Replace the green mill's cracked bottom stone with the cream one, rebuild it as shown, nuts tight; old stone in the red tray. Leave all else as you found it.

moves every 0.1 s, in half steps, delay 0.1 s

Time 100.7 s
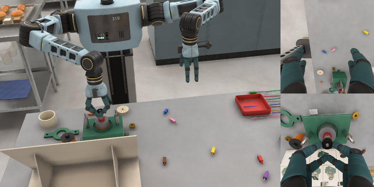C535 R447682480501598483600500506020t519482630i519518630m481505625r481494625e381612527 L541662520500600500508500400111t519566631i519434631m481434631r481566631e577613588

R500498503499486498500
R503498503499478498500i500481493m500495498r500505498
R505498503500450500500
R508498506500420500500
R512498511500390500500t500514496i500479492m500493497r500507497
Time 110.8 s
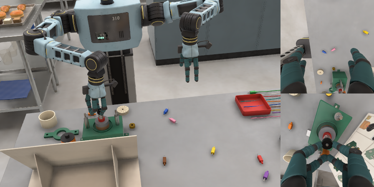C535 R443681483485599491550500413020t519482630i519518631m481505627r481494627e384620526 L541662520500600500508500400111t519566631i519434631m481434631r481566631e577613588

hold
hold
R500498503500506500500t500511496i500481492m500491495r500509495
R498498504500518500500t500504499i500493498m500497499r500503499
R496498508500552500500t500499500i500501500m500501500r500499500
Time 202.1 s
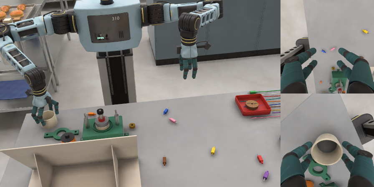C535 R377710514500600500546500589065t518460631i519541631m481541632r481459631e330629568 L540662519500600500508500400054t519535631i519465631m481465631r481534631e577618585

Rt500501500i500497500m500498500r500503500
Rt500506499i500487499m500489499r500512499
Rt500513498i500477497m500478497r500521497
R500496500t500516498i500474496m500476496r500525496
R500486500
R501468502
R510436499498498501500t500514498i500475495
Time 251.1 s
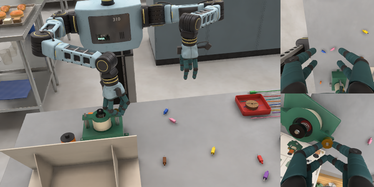C535 R466684482510598485583500556018t517483630i519517631m481505626r481495626e390622525 L541662519500600500508500400054t519535631i519465631m481465631r481534631e577619585

R482496507501564502500
R484496509501552502500
R488496510500538500500t502525488i499462476
R489496512501528502500i499462476
R489496512501524502500i498462476
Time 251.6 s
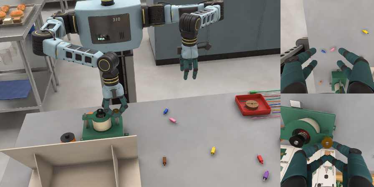C535 R464684481505598482598499521017t517484630i519517631m481505626r481495626e392621525 L541662519500600500508500400054t519535631i519465631m481465631r481534631e577619585

R497496505500496500500i498462476
Ri498461476
Ri498462476
Ri498462476
R495498507500502500500i498462476
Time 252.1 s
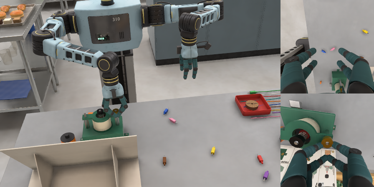C535 R464684481505598482598499522017t517484630i519517631m481505626r481495626e392621525 L540662519500600500508500400054t519535631i519465631m481465631r481534631e577620585

R497498503500500500500i498462476
Ri497462476
Ri497462476
Ri497462476
R497498503500500500500i497462476
Ri497462476
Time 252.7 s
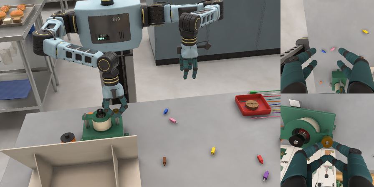C535 R464684480505598482597499523016t518484630i519517631m481505626r481495626e393621525 L540662519500600500508500400054t519535631i519465631m481465631r481534631e577619585

Ri500462475
Ri500467478m500478485r500522485
Rm500480485r500520485
Ri500471481m500479485r500521485
Rt500510495i500482491m500490493r500510493
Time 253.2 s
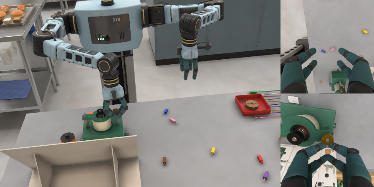C535 R464684478505598481598499522003t518491628i519510628m481505626r481495626e393621525 L541662518500600500508500400054t519535631i519465631m481465631r481534631e577620586

R494494521501500502500t500501500i500498500m500503500r500497500
R494494524501502502500t500498500i500501499m500506500r500494500
R494494521t500497500i500502499m500508501r500492501
R494488518t501491500i500507499m500513502r500488502
R496474514t501487501i500510500m500516504r500484504
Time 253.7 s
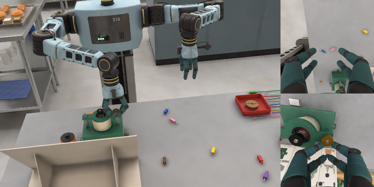C535 R464683480504598481598500521015t517485629i519517630m481510626r481490626e392620525 L541662519500600500508500400054t519535631i519465631m481465631r481534631e577620586

R483458504501492502500t501487501i500511500m500514504r500486504
R458448491501474502500t501492501i500508501m500510503r500490503
R426450481501456502500t500498501i500503501
R398460476500438500500m500503501r500497501
R380476476502428499500
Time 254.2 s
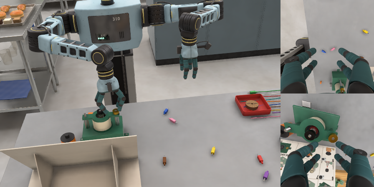C535 R458675480506598482594500533042t519471631i519529631m481527630r481473630e387617526 L541662519500600500508500400054t519535631i519465631m481465631r481534631e577619585

R373492477501422502500t500501500
R371504478501422502500
R371516478501422502500m500499500r500501500
R373524477501422502500
R373536480501424502500
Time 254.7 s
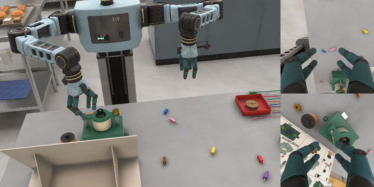C535 R432673475515598489562500579040t518472631i519528631m481529631r481471631e365620531 L540662519500600500508500400054t519535631i519465631m481465631r481534631e577620585

R377548481498426501500
R381562483498430501500
R392576484498436501500
R407594487498446501500
R428602493498458501500
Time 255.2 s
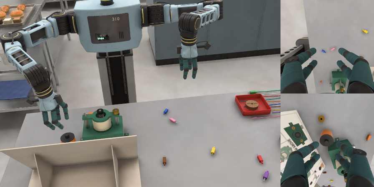C535 R403687470518598499508499600040t518472631i519528631m481528631r481472631e354629537 L540662519500600500508500400054t519535631i519465631m481465631r481534631e577620585

R454596495498472501500
R475574498
R490548501498494501500
R497524503
hold
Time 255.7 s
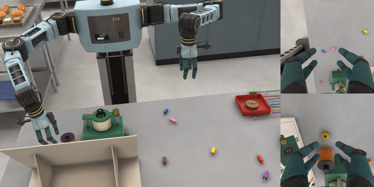C535 R395703469518598502491499600040t518472631i519528631m481528631r481472631e355635537 L540662519500600500508500400054t519535631i519465631m481465631r481534631e577620585

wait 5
R501498502
hold
hold
hold
R501512502
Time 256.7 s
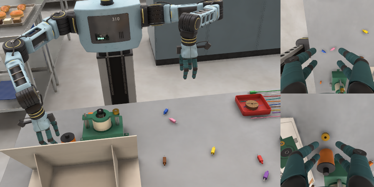C535 R395704469517598502491500600040t518472631i519528631m481528631r481472631e355635537 L540662519500600500508500400054t519535631i519465631m481465631r481534631e577620585

R502528499
R505546496
R505554493
R505548496
R502534499
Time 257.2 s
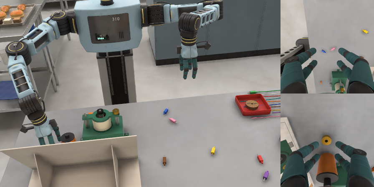C535 R396713468518598502491499600040t518472631i519528631m481528631r481472631e358639535 L540662519500600500508500400054t519535631i519465631m481465631r481534631e577620585

R500518503
hold
hold
hold
Rt500506500i500494500m500494500r500506500
Rt500512500i500488500m500488500r500512500
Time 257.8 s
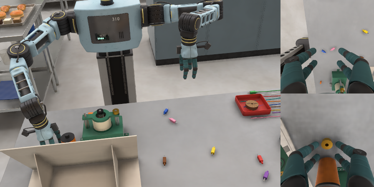C535 R396716468517598502491500600040t518472631i519528631m481528631r481472631e359640535 L540662519500600500508500400054t519535631i519465631m481465631r481534631e577620585

Rt500512500i500488500m500488500r500512500
Rt500502499i500496499m500497499r500503499
Rt500506497i500489496m500491497r500509497
Rt500513495i500480492m500483493r500517493
R498496501t500516494i500476490m500479491r500520491
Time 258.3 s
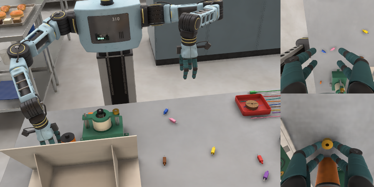C535 R396716468517598502491500600022t518481631i519520631m481517630r481483630e359640535 L540662519500600500508500400054t519535631i519465631m481465631r481534631e577620585

R498486501m500486493e502486496
R500468503t500516494i500475489m500490495r500510495e497480497
R501434504500496500500
R502400506500490500500
R506374508500478500500
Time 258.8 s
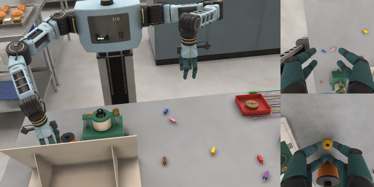C535 R396711468517598502491500600020t518483630i519519631m481506626r481494626e358637536 L540662519500600500508500400054t519535631i519465631m481465631r481534631e577619585

R513362512500464500500
R518360519500446500500
R522360523501428502500
R526362528501406502500
R533366532501388502500
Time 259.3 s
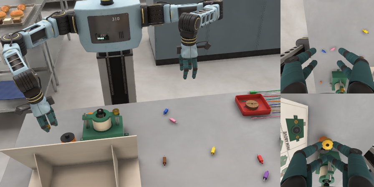C535 R400680471515599507456501590020t518483630i519519631m481506626r481494626e357624535 L540662519500600500508500400054t519535631i519465631m481465631r481534631e577619585

R534376534503372500500
R534390534503362500500
R533406532503358500500e551452483
R533422530501356502500e548438491
R532438525501356502500e546432498
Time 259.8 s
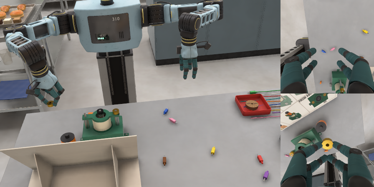C535 R406657477504599516403500524020t518483630i519519631m481506626r481494626e364616532 L540662519500600500508500400054t519535631i519465631m481465631r481534631e577619585

R532452520501356502500e541440502
R533466517500356500500e534450503
R534478513502358499500e528464502
R539494509502358499500e521480500
R542510506500358500500
